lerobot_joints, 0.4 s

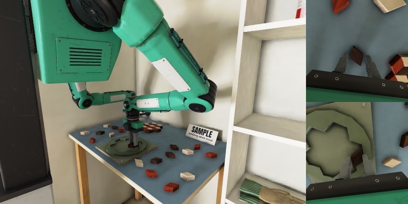R joints 52 5 -106 96 -131 79 -86, 328 97 62, 0 1 -100, 13 -99 -1, 28. L joints 14 25 3 72 24 -89 19, 546 495 28, 0 0 -100, 48 -88 0, 42. Torso joints 897. Camera -94 -607 452, 60 77 -21, 79 -62 0
{"right_j1.pos": 51.7, "right_j2.pos": 4.6, "right_j3.pos": -105.6, "right_j4.pos": 96.4, "right_j5.pos": -131.1, "right_j6.pos": 78.7, "right_j7.pos": -86.1, "right_grip.pos": 25, "left_j1.pos": 14.4, "left_j2.pos": 25.4, "left_j3.pos": 2.7, "left_j4.pos": 72.0, "left_j5.pos": 23.9, "left_j6.pos": -88.8, "left_j7.pos": 18.7, "left_grip.pos": 38, "t1.pos": 897.0}

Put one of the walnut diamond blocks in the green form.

{"right_j1.pos": 50.4, "right_j2.pos": 4.4, "right_j3.pos": -106.8, "right_j4.pos": 93.6, "right_j5.pos": -132.2, "right_j6.pos": 76.3, "right_j7.pos": -87.0, "right_grip.pos": 0, "left_j1.pos": 14.4, "left_j2.pos": 25.4, "left_j3.pos": 2.6, "left_j4.pos": 72.1, "left_j5.pos": 23.9, "left_j6.pos": -88.8, "left_j7.pos": 18.7, "left_grip.pos": 38, "t1.pos": 897.1}
